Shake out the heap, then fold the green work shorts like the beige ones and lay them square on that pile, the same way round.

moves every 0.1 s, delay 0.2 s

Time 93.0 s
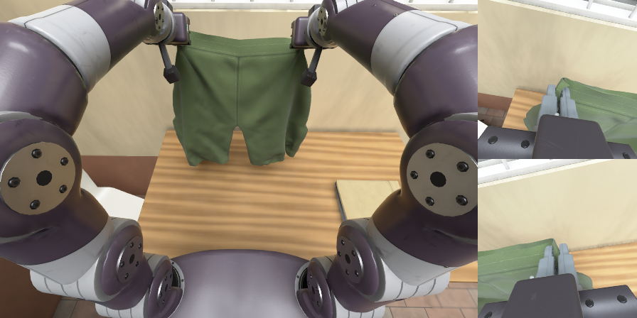C554 R538562386499553585600500501009e546534268 L462561385500553585600500500008e454534268

hold
hold
hold
hold
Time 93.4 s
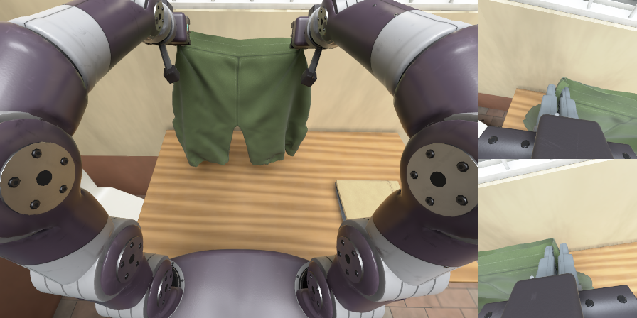C554 R538562386499553585600500501009e546534268 L462561385500553585600500500008e454534268

hold
hold
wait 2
R500499508501500500500 L499499508501500500500
R500499520502499500500 L499500519502501500500
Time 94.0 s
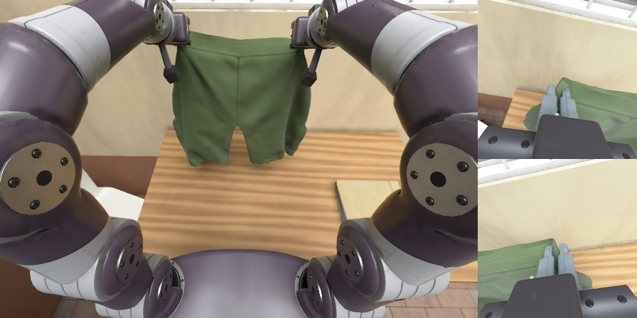C554 R538562386499553585600500501009e546534268 L462561385500553585600500500008e454534268

R501500534503499500500 L500502534503502500500
R501501543504498500500 L500503544504502500500
R501502546505498500500 L500503548505502500500
R501501546505498500500 L500502547506502500500
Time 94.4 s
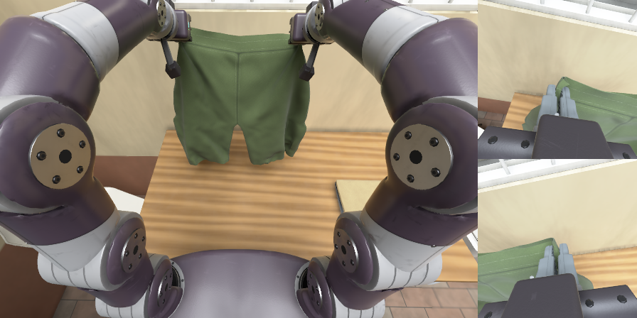C554 R538562396498551586600500502009e546536280 L462561395501551586600500498008e455536280

R501500544505498500500 L499501545506502500500
R501500542506498500500 L499501543506502499500
R501503537505499500500 L500505538505501499500
R501507532505500500500 L500507532505500500500
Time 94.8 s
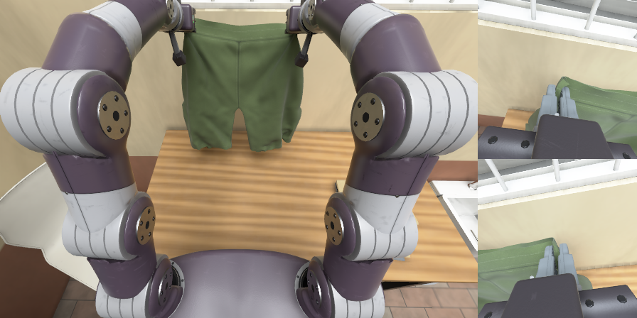C554 R538563418495546589600500505009e545543297 L462563417504545589600500495008e455543297

R501509528504500500500 L500508527504500500500
R501509525504500500500 L500509524504500500500
R501509524504500500500 L499510524504500500500
R500511523504501500500 L499510523504500500500
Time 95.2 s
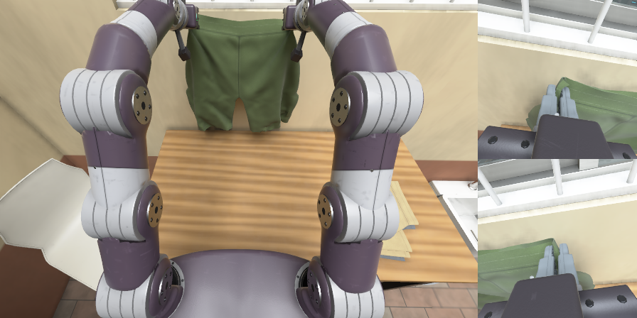C554 R538567431495541591600500505009e545551309 L462567430505541591600500495008e455551309

R500513517 L499512517
R500515509 L499515509
R501516498 L500517499
R501518491499500500500 L500518491499500500500
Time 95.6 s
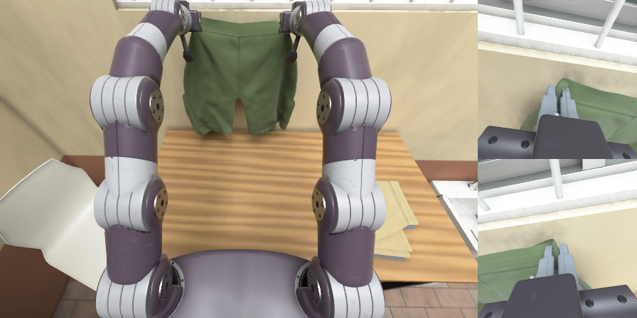C554 R538573438496539592600500505009e545558315 L462573438505538592600500495008e455557315

R500519488 L500519488
R500522487498500499500 L499520487498500500500
R500524483497500499500 L500524483497500501500
R500524477496499500500 L500524477497500501500
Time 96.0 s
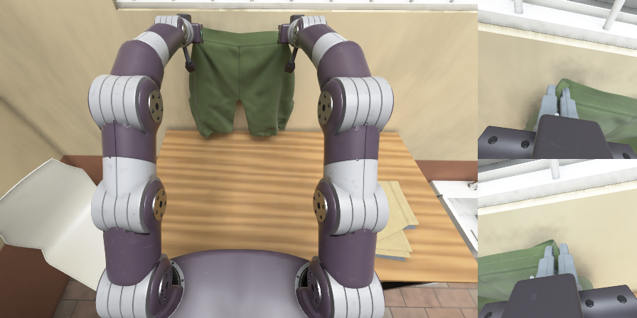C554 R538582435496540592600500505009e545555313 L462582435505540592600500494008e455554313

R500523471496499500500 L500524471496500500500
R500524467496500500500 L500524467496500500500
R500526466496500500500 L500525467496500500500
R500526467495500500500 L499526468495500500500
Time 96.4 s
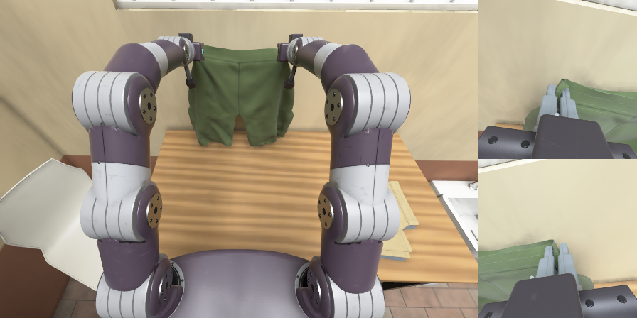C554 R538591426495543590600500506009e545549305 L462591426505543590600500494008e455549305

R499527468495500499500 L500527468495500500500
R499528468495500499500 L500528468495501501500
R500530467496500499500 L500530467496501501500
R500531466496500500500 L500531467496500500500
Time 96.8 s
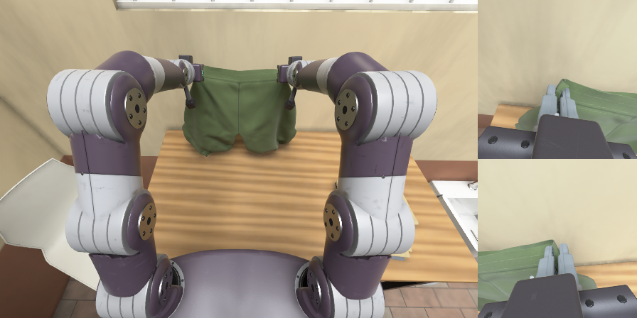C554 R538603413495549587600500506009e545545299 L462603413505548587600500494008e455545299

R500533465496499500500 L500532466496500500500
R500533465495499500500 L500532466495501500500
R500533465495500500500 L501533466495501500500
R500532466496500499500 L500533466496500500500
